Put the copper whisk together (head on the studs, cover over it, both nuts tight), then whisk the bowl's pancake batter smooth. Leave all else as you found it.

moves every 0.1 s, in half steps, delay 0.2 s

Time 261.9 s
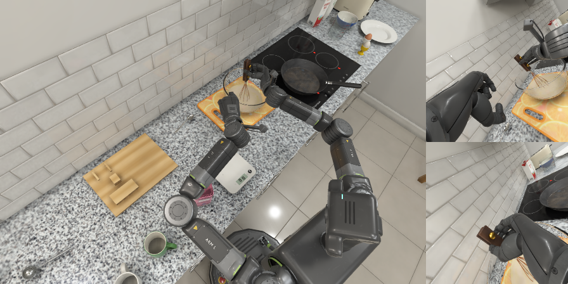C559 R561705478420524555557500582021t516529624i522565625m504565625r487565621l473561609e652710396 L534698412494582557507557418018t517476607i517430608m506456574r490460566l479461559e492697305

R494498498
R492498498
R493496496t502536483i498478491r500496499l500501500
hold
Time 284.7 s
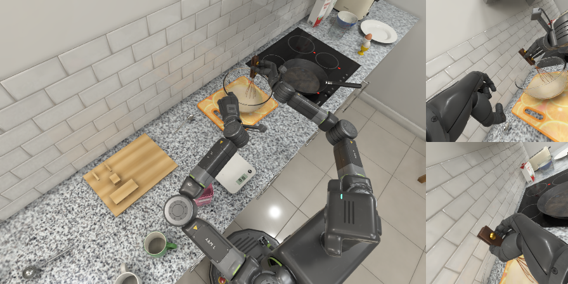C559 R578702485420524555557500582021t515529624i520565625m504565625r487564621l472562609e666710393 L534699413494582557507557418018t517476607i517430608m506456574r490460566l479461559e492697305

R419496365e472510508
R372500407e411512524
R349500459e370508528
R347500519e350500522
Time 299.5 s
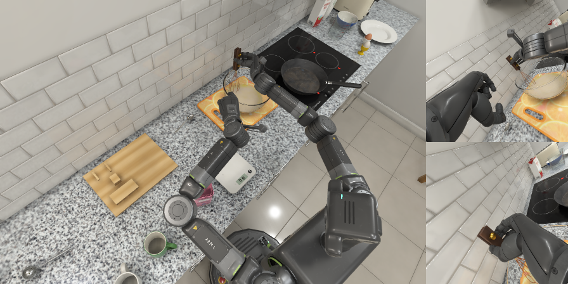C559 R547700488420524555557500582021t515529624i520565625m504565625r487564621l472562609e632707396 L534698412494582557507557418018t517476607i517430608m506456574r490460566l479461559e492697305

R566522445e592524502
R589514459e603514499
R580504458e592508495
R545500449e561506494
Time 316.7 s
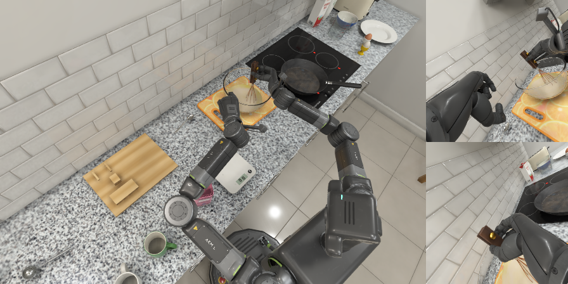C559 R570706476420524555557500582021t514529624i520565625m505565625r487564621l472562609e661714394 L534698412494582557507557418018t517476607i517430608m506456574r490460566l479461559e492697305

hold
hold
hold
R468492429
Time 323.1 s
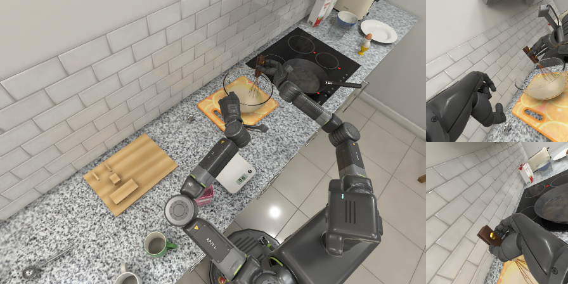C559 R579704480420524556557500582021t516528624i521565625m505564625r488563621l472562609e668714392 L534698412494582557507557418018t517476607i517430608m506456574r490460566l479461559e492697304

R328498454e354512525
R339496537e337496518
R379496590e356482505
R447496609e404476499
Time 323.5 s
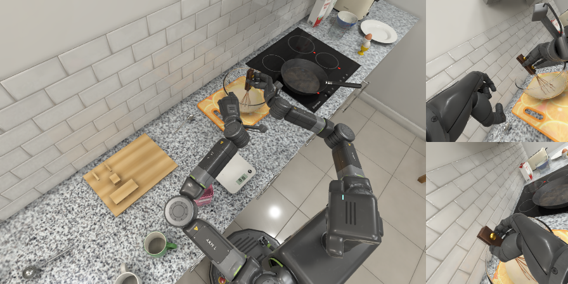C559 R555704464420524555557500582021t514528624i522564625m505565625r488565621l472562609e646716396 L533698412494582557508557418018t517476607i517430608m506456574r490460566l479461559e492697305

R511494619t506537484r501496499e448474498
R544496625e461470498
R576496591
R615494534
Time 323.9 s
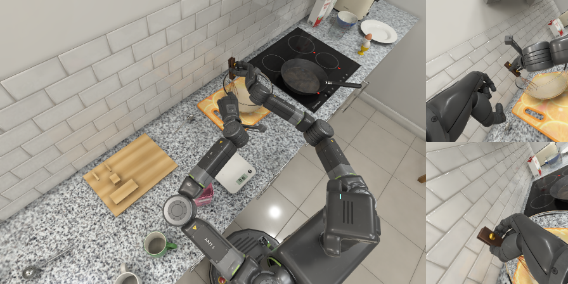C559 R545705486420525555557500582021t514528624i522564625m505565625r488565621l472562609e631711395 L534698412494582557507557418018t517476607i517430608m506456574r490460566l479461559e492697305

R648496490
R614494479
R555494486
hold
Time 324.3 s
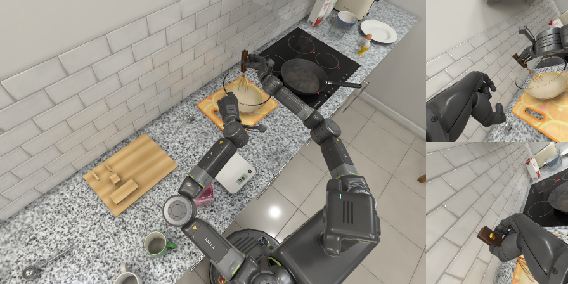C559 R567705493420524555557500582021t515528624i521565625m505565625r488564621l472562609e651713396 L534698412494582557507557418018t517476607i517430608m506456574r490460566l479461559e492697305

hold
R497496497
hold
R519494474e528498496
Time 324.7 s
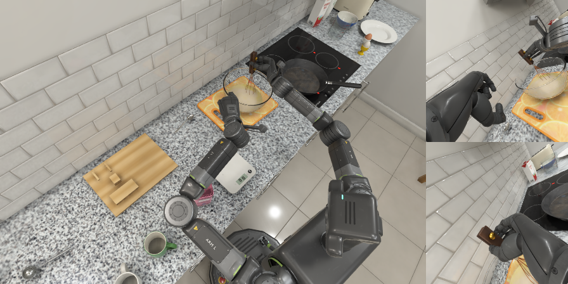C559 R569705492420524555557500582021t516528624i521565625m505564625r488564621l472562609e651713396 L533698412495582557508557418018t517476607i517430608m506456574r490460566l479461559e492697304

R543494430e575504488
R564496390e615504475
R526498365
R430496356
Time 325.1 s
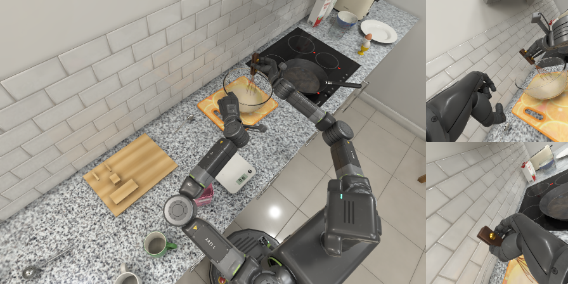C559 R575704484420524555557500582021t515528624i521565625m505564625r488564621l472562609e664714393 L534698412495582557507557418018t517476607i517430608m506456574r490460566l479461559e492697305

R348498389e397518520
R326498474e347506525
R342498555e340488515
R392498596t506537484r500497499e365482503
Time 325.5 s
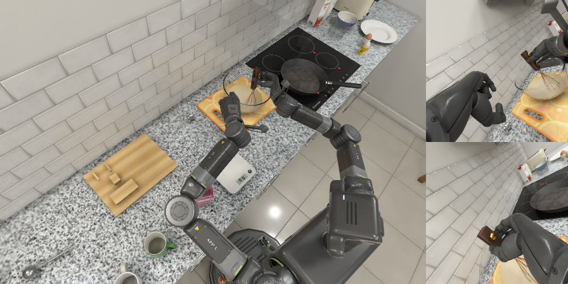C559 R561704462420524555557500582021t515528624i521564625m505565625r488564621l472562609e652716395 L534698412494582557507557418018t517476607i517430608m506456574r490460566l479461559e492697304

R461496611e412476500
R518494621e448474498
R547496622e460470500
R596496589e525486506
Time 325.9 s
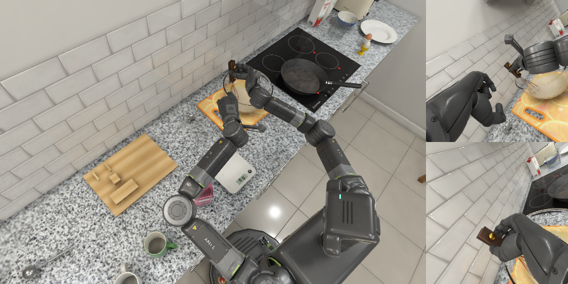C559 R544705481420525555557500582021t515528624i522565625m505565625r488565621l472562609e633712395 L533698412495582557507557418018t517476607i517430608m506456574r490460566l479461559e492697305

R655496547e613504506
R674496492e668518499
R632494433e658520485
R573496387e627516477
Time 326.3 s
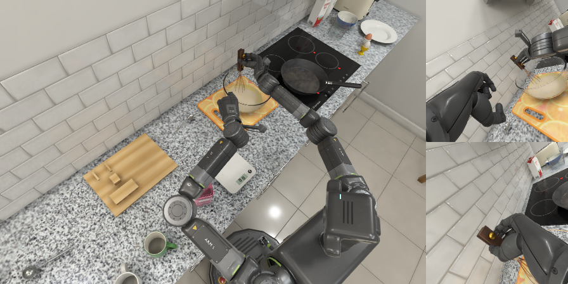C559 R564705496420524555557500582021t516528624i521565625m505564625r488564620l472562609e649711396 L533698412495582557508557418018t517476607i517430608m506456574r490460566l479461559e492697305

R540496368e603512472
R471498361e540512487
R388498358e448516511
R333498412m499490495r500499500e375516525
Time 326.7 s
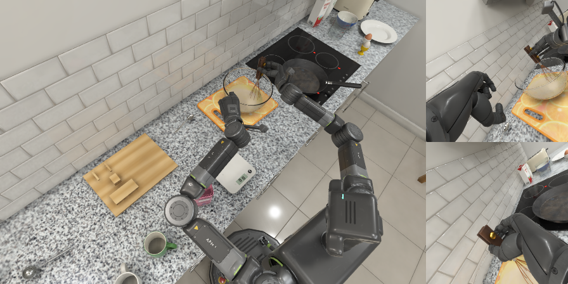C559 R580704476421524556557500582021t517528624i521565625m505564625r488563620l472562609e669714392 L534698412494582557507557418018t517476607i517430608m506456574r490460566l479461559e492697304

R330496499e342504523
R354496571e339488510
R412498600e380480502
R478494615e427476498
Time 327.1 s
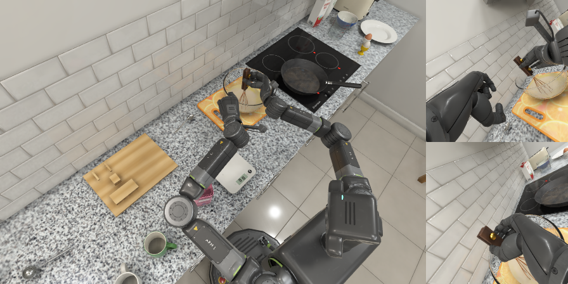C559 R551705466420524555557499582021t514528624i522565625m504565625r488565621l472562609e642715396 L533698412495582557508557418018t517476607i517430608m506456574r490460566l479461559e492697305

R530496623e456474499
R558494615e475474498
R614494576e553490506
R668496532e635508505
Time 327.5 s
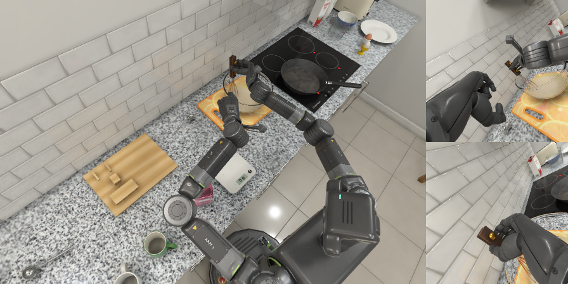C559 R546705489420524555557500582021t515528624i521565625m504565625r488565621l472562609e631710395 L534698412494582557507557418018t517476607i517430608m506456574r490460566l479461559e492697305

R666496473e669520495
R612496418e646520481
R559498378e622518473
R525496367e592508475
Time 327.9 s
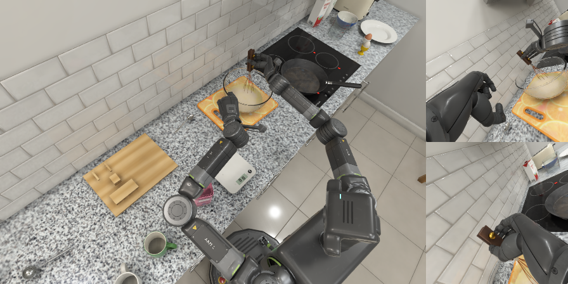C559 R574704493420524555557500582021t517528624i521565625m504564624r488563621l472562609e658713395 L534698412494582557507557418018t517476607i517430608m506456574r490460566l479461559e492697305

R448498358e516512495
R370498367e426516516
R329498438e362514526
R335494523e338498520
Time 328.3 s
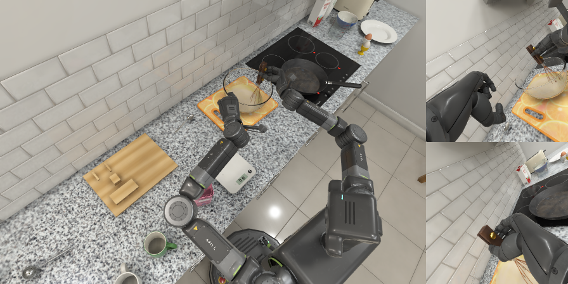C559 R573704468420524556557500582021t516528624i521565625m504564625r488564621l472562609e663715393 L534698412494582557507557418018t517476607i517430608m506456574r490460566l479461559e492697304

R369498584e349484507
R433498605e393480500
R499496617e440476498
R539496623e459472497
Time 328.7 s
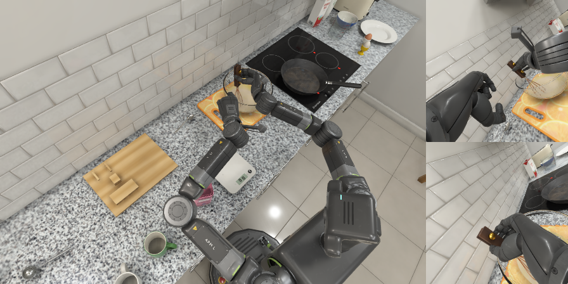C559 R544705473420525555557499582021t515528624i522565625m504565624r488565621l472562609e635713396 L533699412495582557508557418018t517476607i517430608m506456574r490460566l479461559e492697305

R576494606e497478501
R631494562e580498506
R677496516e654514503
R654496456e669520490
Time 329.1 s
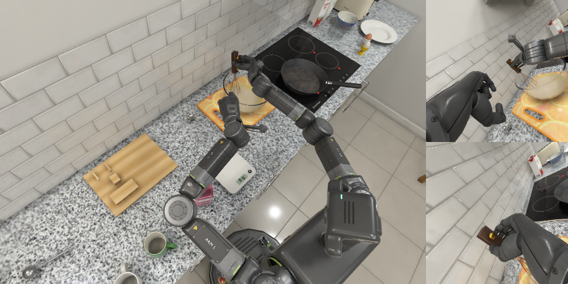C559 R551705494420524555557500582021t516528624i521565625m504564624r488564621l472562609e636710396 L534698412494582557507557418018t517476607i517430608m506456574r490460566l479461559e492697305

R595494404e641514479
R550496373t502537483i499476490m501491497r500497499
R504496363
R422498356e487516500
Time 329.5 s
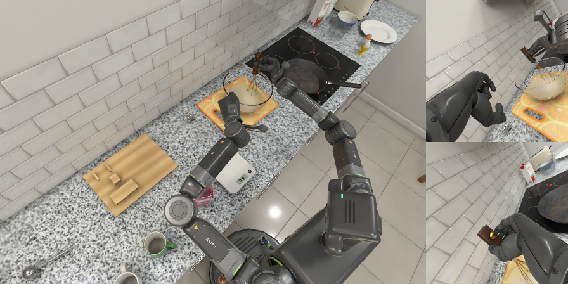C559 R577705485420524555557500582021t517528624i521565625m504564624r488563621l472562609e665713393 L535698412494582557507557418018t517476607i517430608m506456574r490460566l479461559e492697305

R352498384e404516520
R327496462e351508526
R341496546e338494516
R387498592e360484504
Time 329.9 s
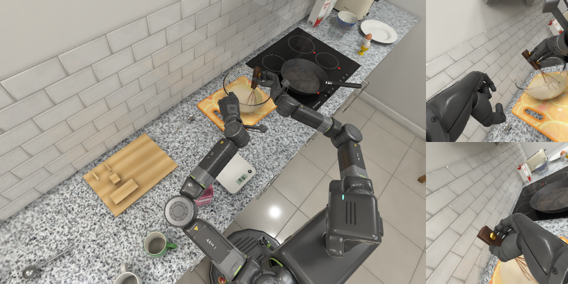C559 R562704462420524555557500582021t515528624i523565625m504565625r488564621l472562609e653715395 L534698412494582557507557418018t517476607i517430608m506456574r490460566l479461559e492697304

R453496609e408478498
R515496620e448476498
R543494623e459472497
R590496593e520484504
